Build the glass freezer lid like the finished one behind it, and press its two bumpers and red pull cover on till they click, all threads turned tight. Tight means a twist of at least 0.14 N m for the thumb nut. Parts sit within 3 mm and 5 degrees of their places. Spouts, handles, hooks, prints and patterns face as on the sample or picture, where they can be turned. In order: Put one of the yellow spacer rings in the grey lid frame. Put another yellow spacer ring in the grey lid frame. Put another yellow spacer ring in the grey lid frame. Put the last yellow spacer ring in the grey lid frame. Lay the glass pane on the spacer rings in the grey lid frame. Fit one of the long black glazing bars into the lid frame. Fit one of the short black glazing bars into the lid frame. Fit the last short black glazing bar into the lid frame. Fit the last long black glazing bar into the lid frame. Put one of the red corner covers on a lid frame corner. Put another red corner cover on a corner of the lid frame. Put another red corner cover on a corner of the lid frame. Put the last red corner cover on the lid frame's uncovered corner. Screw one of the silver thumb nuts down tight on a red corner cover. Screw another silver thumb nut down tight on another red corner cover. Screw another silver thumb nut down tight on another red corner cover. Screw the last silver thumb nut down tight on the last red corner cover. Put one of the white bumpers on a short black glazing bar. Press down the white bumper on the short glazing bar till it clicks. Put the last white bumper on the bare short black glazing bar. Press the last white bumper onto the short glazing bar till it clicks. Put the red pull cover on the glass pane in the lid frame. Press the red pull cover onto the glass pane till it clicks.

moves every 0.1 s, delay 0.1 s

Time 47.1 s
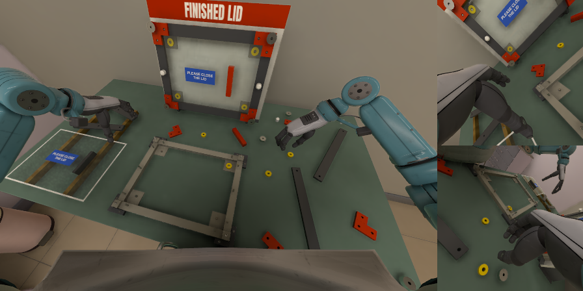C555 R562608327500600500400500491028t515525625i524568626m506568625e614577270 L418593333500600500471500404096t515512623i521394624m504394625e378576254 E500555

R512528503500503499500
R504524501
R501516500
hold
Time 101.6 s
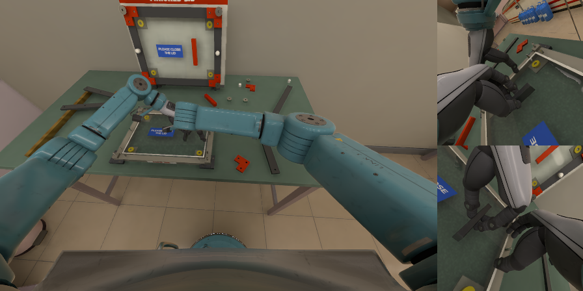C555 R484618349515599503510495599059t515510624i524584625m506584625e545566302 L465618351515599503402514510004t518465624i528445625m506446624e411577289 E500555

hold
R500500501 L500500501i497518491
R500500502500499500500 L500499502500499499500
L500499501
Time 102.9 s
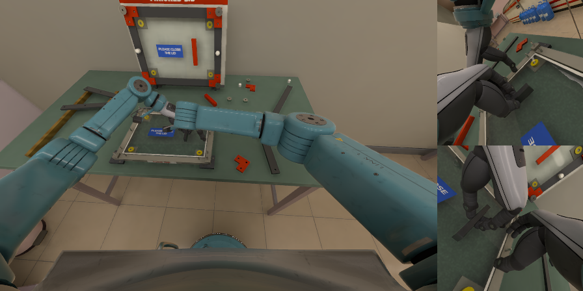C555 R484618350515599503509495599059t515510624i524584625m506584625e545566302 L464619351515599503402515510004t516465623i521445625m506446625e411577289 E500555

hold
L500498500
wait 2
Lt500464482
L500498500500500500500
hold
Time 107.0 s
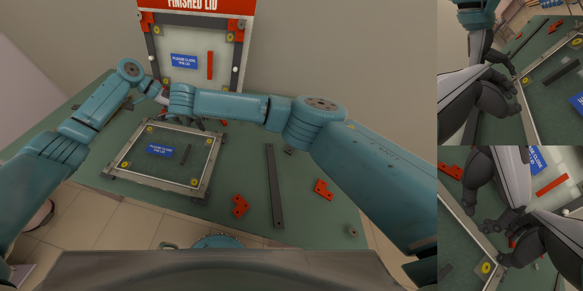C555 R484606349515599503509495599039t515520624i524574625m506573625e545558304 L464606351515599502402515510019t515470624i524437625m507437625e409572290 E500555

hold
hold
hold
hold
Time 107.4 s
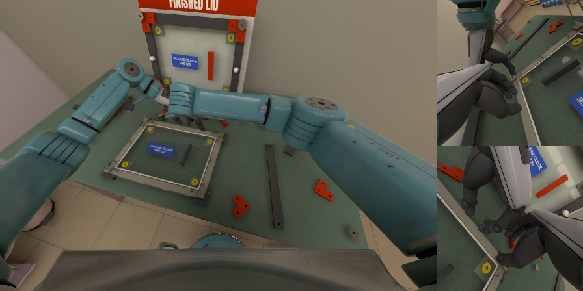C555 R484606350515599503509495599039t515520624i524574625m506573625e546558305 L464606351515599503402515510019t515470624i524437625m507437625e409573291 E500555

hold
R502500500 L499500499
R513500501 L492498497500497500500
R525500501500499500500 L484495494500493501500
R538499502500495501500 L480494493500488501500
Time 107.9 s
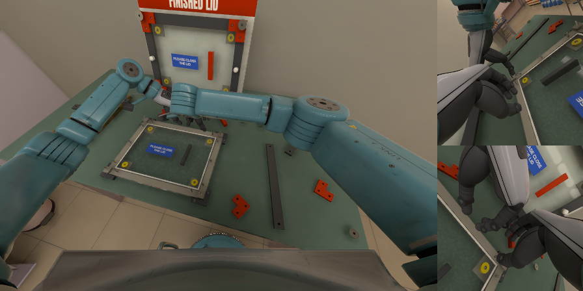C555 R487606350515599504509495599039t515520624i524574625m506573625e551558306 L462605350515599503401514507019t515470624i524437625m507437625e405573288 E500555

R547499503499490502500 L481495493499485502500
R552500503499487502500e565497495 L482495494499482502500
R553500503499486502500e565495490 L482495493499482502500
R553499503499486502500e563495484 L482495493499482501500
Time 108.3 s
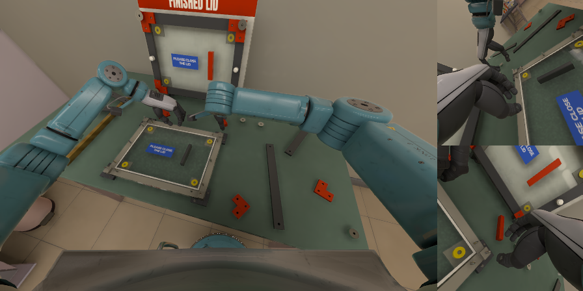C555 R507606352512599505494496600039t515520624i524574625m506573625e577558304 L454603347511599505402512484019t515470624i524437625m507437625e395574280 E500555

R553500503499486502500e560495479 L482495494499482501500
R553500503499486502500e555493475 L482495494499482501500
R553500503498486502500 L482495493499482502500
R553500503498486502500 L482495493499482502500
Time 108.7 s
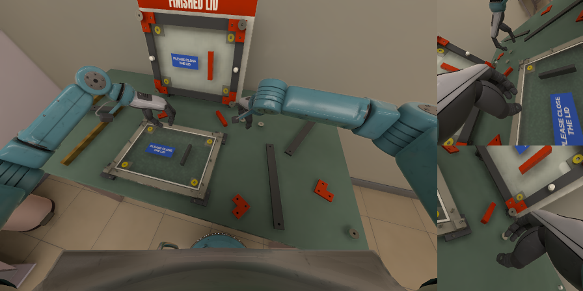C555 R529605353508600506474496596039t515520624i524574625m506573625e601555294 L446601344507600506409509459019t515470624i524437625m507437625e387573272 E500555

R554500503498486501500 L482495493498482501500
R554500504498486501500 L482495494498482501500
R553500504499486502500 L482495494498482501500
R553500504499486502500 L482495494499482501500
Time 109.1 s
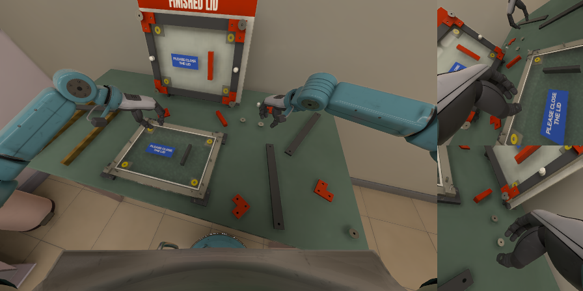C555 R549605355505600504457498590039t515520624i524574625m506573625e614553285 L440599342504600505421507439019t515470624i524437625m507437625e382571267 E500555

R553500503498486501500 L481495494499483501500
R553500503498486501500e513492484 L481495494498482501500
R552501503498486501500 L482496494497482501500
R551505504498486501500 L482495494498482500500
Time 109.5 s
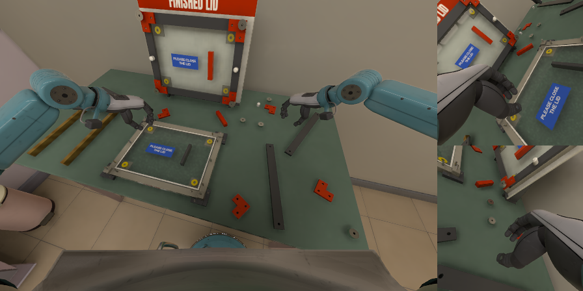C555 R574605357502600503438499578039t515520624i524574625m506573625e623549274 L431596338501600503443503418019t515470624i524437625m507437625e376567260 E500555

R547511503498486501500 L482495494498482500500
R533520502499489500500 L481495493498482500500
R520528501499494500500 L482495493498484501500
R509528501 L482495494499490501500
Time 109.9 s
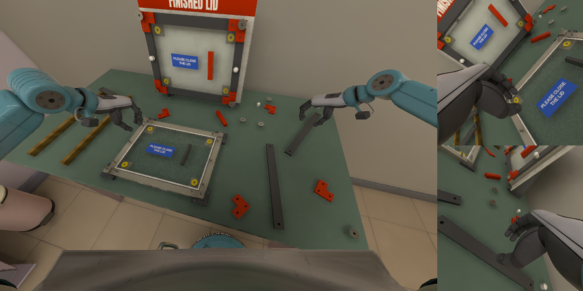C555 R591611358500600501426499567039t515520624i524574625m506573625e622553275 L423594335500600501466501406019t515470624i524437625m507437625e373564255 E500555

R503521500 L483496495499496500500
R500512500 L490497496
L496499498
hold
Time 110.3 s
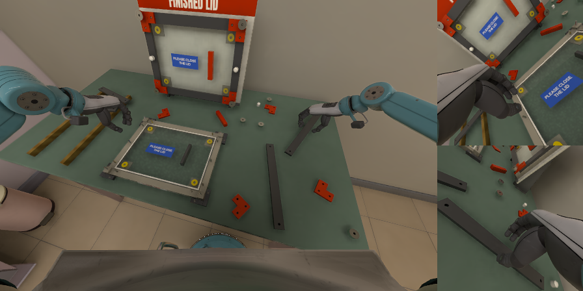C555 R592619358500600500425500566039t515520624i524574625m506573625e620556276 L418593333500600500472500404019t515470624i524437625m507437625e371561252 E500555

hold
hold
R500503500
R501506499500499500500
R500509499
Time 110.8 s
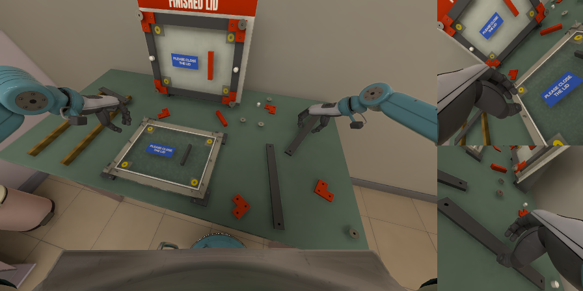C555 R592620358500600500425500566039t515520624i524574625m506573625e620557276 L417593333500600500472500404019t515470624i524437625m507437625e371561252 E500555

R500511500
R500509500
R500506500t500502500i500498500m500498500
R500503501t500504500i500496500m500496500
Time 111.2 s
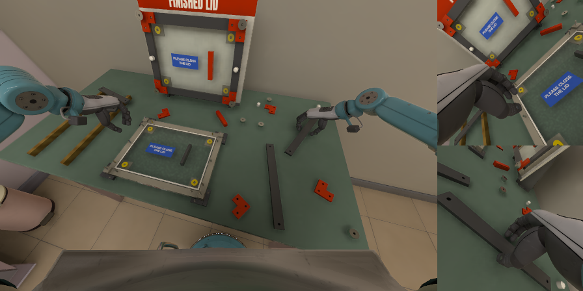C555 R592623358500600500424500565039t515520624i524574625m506573625e619558276 L417593333500600500472500404019t515470624i524437625m507437625e371561252 E500555

R500502501t500504500i500496500m500496500
R500501500t500504500i500496500m500496500
Rt500504500i500496500m500496500
Rt500504500i500496500m500496500
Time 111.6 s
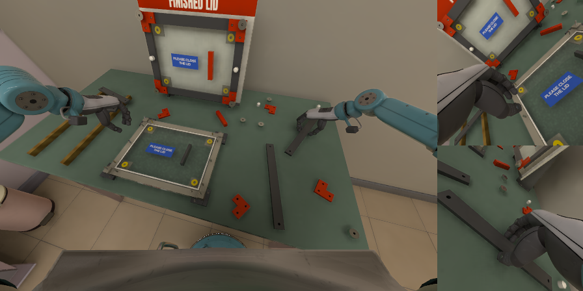C555 R592624358500600500424500566030t515523624i524569625m506568625e619558276 L417593333500600500472500404019t515470624i524437625m507437625e371561252 E500555

Rt500504500i500496500m500496500
Rt500501500i500501500m501500500
Rt501506498i500499499m500499499
Rt501511497i499496499m500496498
R500494500t501513497i499494499m500494498
R500481500e504490498
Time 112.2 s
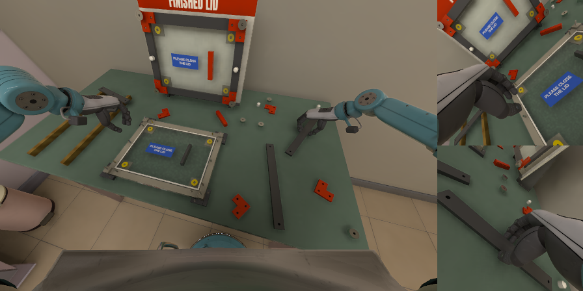C555 R592624358500600500424500565026t515526624i524567625m506567625e619558276 L417593333500600500472500404019t515470624i524437625m507437625e371561252 E500555

R500469500e506483498
R500463499i499494498m499494498
R500466500
R500473500
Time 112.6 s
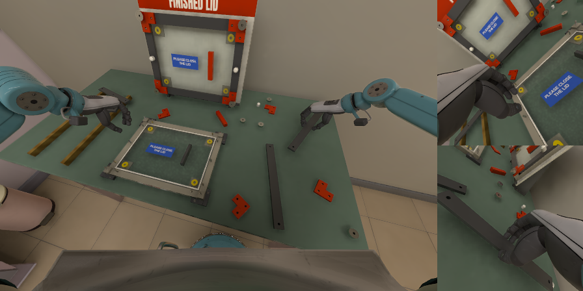C555 R592612358500600500424500566025t515526624i523566625m506566625e622552275 L417593333500600500472500404019t515470624i524437625m507437625e371561252 E500555

R500482500
R500491500
hold
hold
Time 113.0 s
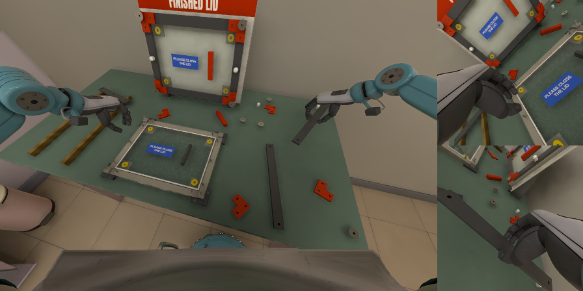C555 R592605358500600500424500566025t515526624i523566625m506566625e622550275 L417593333500600500472500404019t515470624i524437625m507437625e371561252 E500555

B500501500
B500506498
L500500500 B500514494
B501524491
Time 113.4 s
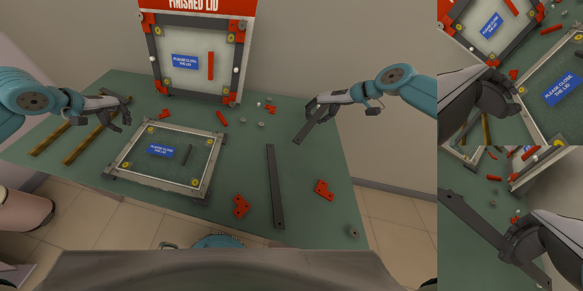C555 R592606358500600500424500566025t515526624i523566625m506566625e622550275 L417593333500600500472500404019t515470624i524437625m507437625e370561252 E500555

B501534487
B501543484
B502551481
R499499500 B503557479
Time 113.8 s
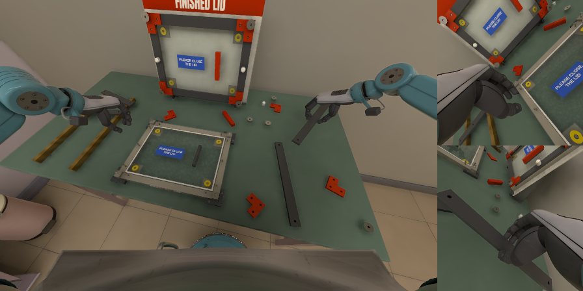C555 R592606358500600500424500565025t515526624i523566625m506566625e622551275 L417593333500600500472500404019t515470624i524437625m507437625e370561252 E500555

B503562477
B503565476
B503566475
B503566475
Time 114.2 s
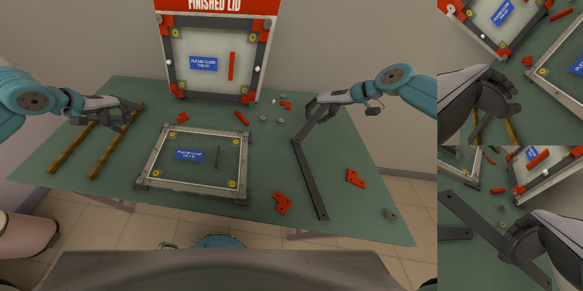C555 R592605358500600500424500566025t515526624i523566625m506566625e622551275 L418593333500600500472500404019t515470624i524437625m507437625e371561252 E500555

B504565475
B503562476
B503557478
B502551481
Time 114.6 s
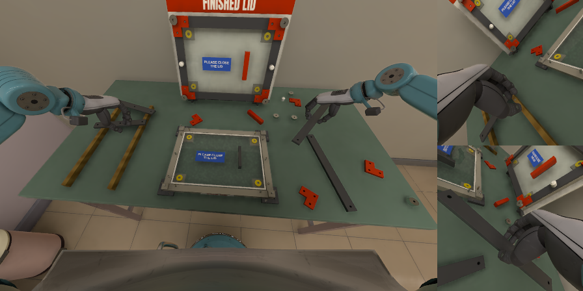C555 R592605358500600500424500566025t515526624i523566625m506566625e623550275 L418593333500600500472500404019t515470624i524437625m507437625e371561252 E500555

Rt499511498i500494499 B502544483
B501536486
B501527490
B501517494
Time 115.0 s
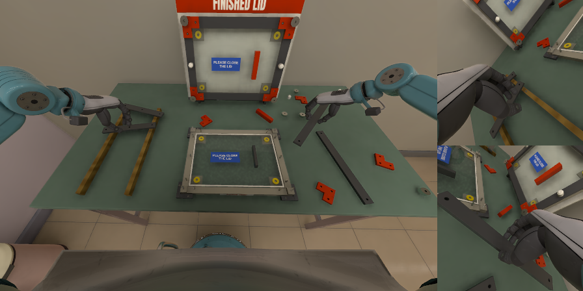C555 R592605358500600500424500566025t514526624i524566625m506566625e623550275 L418593333500600500472500404019t515470624i524437625m507437625e371561252 E500555

B500507497
Rt502512497i500495499
hold
hold
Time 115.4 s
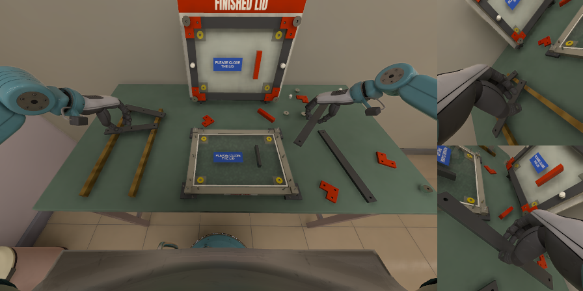C555 R592606358500600500424500566025t514526624i524566625m506566625e622550275 L417593333500600500472500404019t515470624i524437625m507437625e370561252 E500555

hold
hold
hold
R488500499500501500500
R474500499500503500500
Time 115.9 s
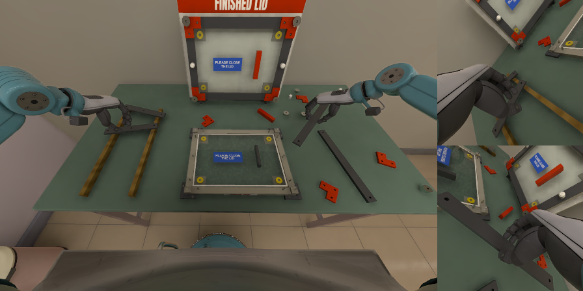C555 R592605358500600500425500566025t515526624i524566625m506566625e622550275 L417593333500600500472500404019t515470624i524437625m507437625e371561252 E500555

R462499498500508500500
R455499498500513500500
R451500498500516500500
R449500498500518500500
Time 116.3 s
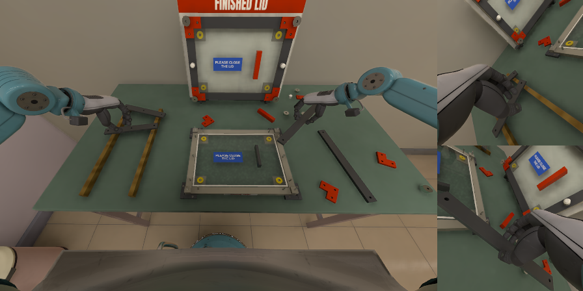C555 R575606357500600500434500575025t515526624i524566625m506566625e621550276 L417593333500600500472500404019t515470624i524437625m507437625e371561252 E500555

R448499498500518501500
R449499498501518501500e484501520
R450500498501518500500e480503523
R449500498500518500500e474506527
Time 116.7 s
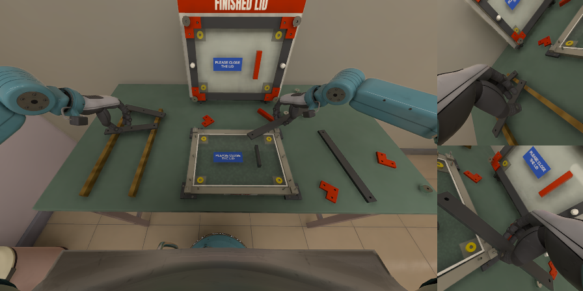C555 R554606356500600500455500590025t515526624i524566625m506566625e615551284 L417593333500600500472500404019t515470624i524437625m507437625e371561252 E500555

R449500498500518500500e468508529
R449499498500518500500e463508529
R450501497500518501500e459508528
R452504498500517501500e457509526
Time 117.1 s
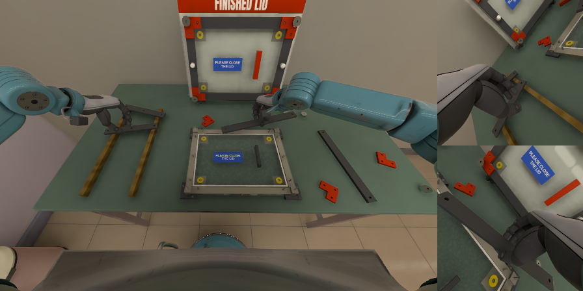C555 R532606355501600500480500598025t515526624i524566625m506566625e599554296 L417593334500600500472500404019t515470624i524437625m507437625e371561252 E500555

R461510499500513500500e461510519
R471515499500509500500e469511512
R484518499500505500500
R494518499
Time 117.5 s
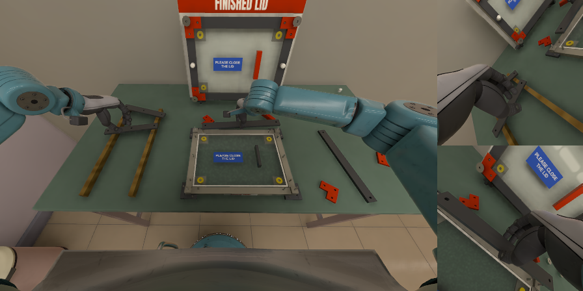C555 R517610353500600500497500600025t515526624i524566625m506566625e586559302 L417593333500600500472500404019t515470624i524437625m507437625e371561252 E500555

R499511500
hold
R500500500t502512497i498494498
hold
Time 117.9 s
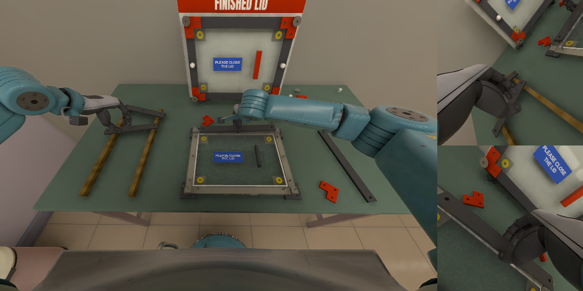C555 R517614353500600500498500600025t515526624i524566625m506566625e585560301 L417593333500600500472500404019t515470624i524437625m507437625e371561252 E500555

hold
R500500501501500501500
R499502502501501502500
R499504503500502502500
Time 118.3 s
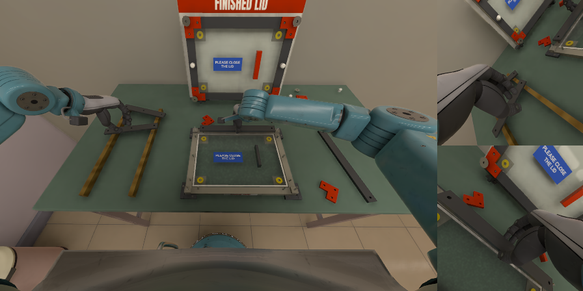C555 R516615354499600501498499600025t515526624i523566625m506566625e586561301 L417593333500600500472500404019t515470624i524437625m507437625e371561252 E500555

R500505502
R500506500
R500506499
R500507499
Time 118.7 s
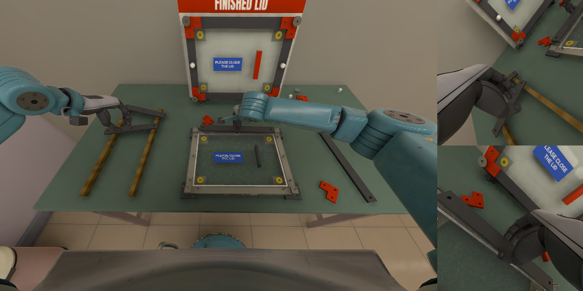C555 R516616354498600501500499600025t515526624i523566625m506566625e585562301 L417593333500600500472500404019t515470624i524437625m507437625e371561252 E500555

R500509499500500500500
R500500500
hold
hold
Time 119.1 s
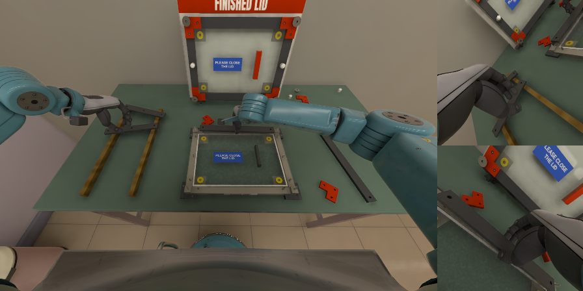C555 R516616354498600501500499600025t516526624i523566625m506566625e585562301 L417593333500600500472500404019t515470624i524437625m507437625e371561252 E500555

hold
hold
hold
R500497499t500512498
R500495499
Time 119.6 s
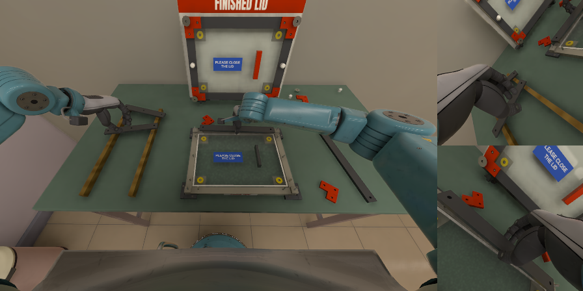C555 R516616354498600501499499600025t515526624i523566625m506566625e585562301 L417593333500600500472500404019t515470624i524437625m507437625e371561252 E500555

R500495500
hold
hold
hold
R501500500499499500500
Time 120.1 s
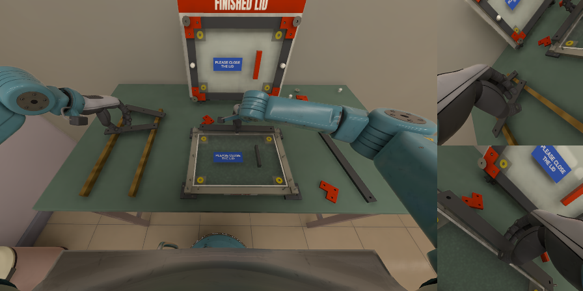C555 R516615354498600501499499600025t515526625i523566625m506566625e585562301 L417593333500600500472500404019t515470624i524437625m507437625e371561252 E500555

R500501501498498500500
R500502501
R499504500499499500500
R500506500
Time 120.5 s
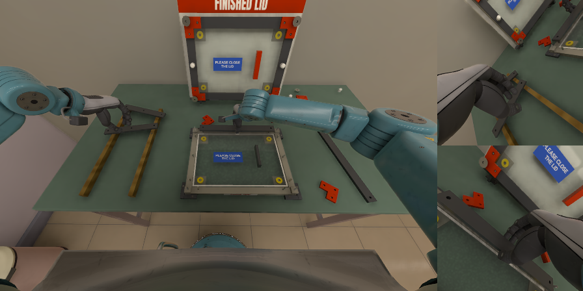C555 R516616354498600499498501600025t515526625i523566625m506566625e585562301 L417593333500600500472500404019t515470624i524437625m507437625e371561252 E500555

R500506500
R501506500
R500506500
R500506500
